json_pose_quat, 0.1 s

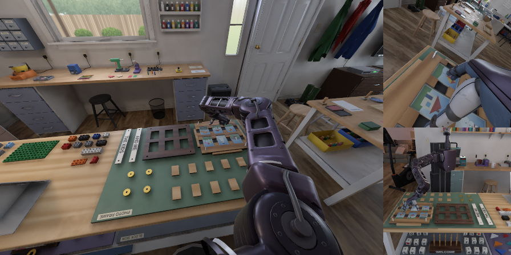R 481 -564 76, 18 -10 -98, -51 -86 0, 81, tips 13 -10 103, 20 89 104, 5 89 106, -8 33 55, -18 33 50. Base. Camera 116 -57 565, 59 -48 -65, -63 -77 0
{"arm": {"position": [0.481, -0.564, 0.076], "rotation": [0.027, 0.958, -0.266, 0.101], "gripper": 0.081, "thumb": [0.013, -0.010, 0.103], "index": [0.020, 0.089, 0.104], "middle": [0.005, 0.089, 0.106], "ring": [-0.008, 0.033, 0.055], "little": [-0.018, 0.033, 0.050]}, "base": [0.000, 0.000, 0.000]}

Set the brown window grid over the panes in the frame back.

{"arm": {"position": [0.487, -0.549, 0.076], "rotation": [0.021, 0.970, -0.224, 0.094], "gripper": 0.071, "thumb": [0.013, 0.002, 0.104], "index": [0.020, 0.081, 0.105], "middle": [0.005, 0.080, 0.106], "little": [-0.017, 0.033, 0.050]}}
